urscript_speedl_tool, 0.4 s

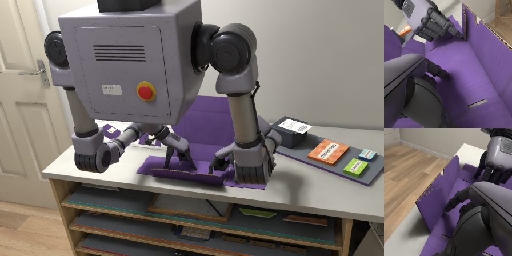R 45 809 1128, -14 93 -33, -95 -3 32, 51, tips 15 2 124, 25 91 126, 5 43 74, -11 40 66, -27 37 59. L -115 817 1234, 0 100 -2, -99 1 15, 72, tips 15 13 123, 26 -105 125, 5 -44 74, -11 -40 66, -27 -37 60. Base. Camera 829, -4 47 88, 100 9 0

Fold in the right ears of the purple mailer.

speedl(in_tool([-0.062, -0.104, -0.037, -0.12, -0.39, -0.04]), a=5) # right
rq_move(120) # right
set_thumb([0.000, 0.000, 0.000]) # right
set_index([0.000, 0.000, 0.000]) # right
set_middle([0.000, 0.000, 0.000]) # right
set_ring([0.000, 0.000, 0.000]) # right
set_little([0.000, 0.000, 0.000]) # right
speedl(in_tool([0.000, 0.000, 0.000, 0.00, 0.00, 0.00]), a=5) # left
rq_move(103) # left
set_thumb([0.000, 0.000, 0.000]) # left
set_index([0.000, 0.000, 0.000]) # left
set_middle([0.000, 0.000, 0.000]) # left
set_ring([0.000, 0.000, 0.000]) # left
set_little([0.000, 0.000, 0.000]) # left
set_base([0.000, 0.000, 0.000])
